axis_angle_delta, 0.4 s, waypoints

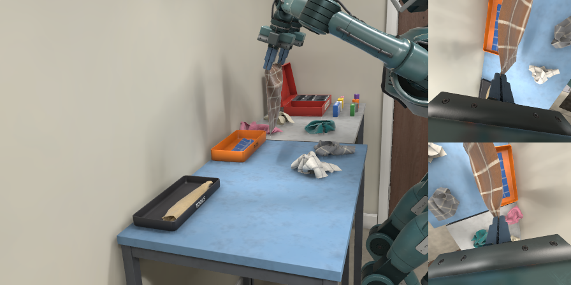R 531 -166 345, 33 -1 -94, 94 1 33, 2. L 525 40 350, 34 0 -94, -94 0 -34, 2. Base. Camera 124 1398 499, 40 -87 -28, -92 -40 -7

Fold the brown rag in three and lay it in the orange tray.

right rotation: -0.16 -0.72 0.68 0.1; gripper: 0.0
left position: 0.0 0.0 0.0; rotation: -0.10 -0.56 0.82 0.1; gripper: 0.0
base: 0.0 0.0 0.0
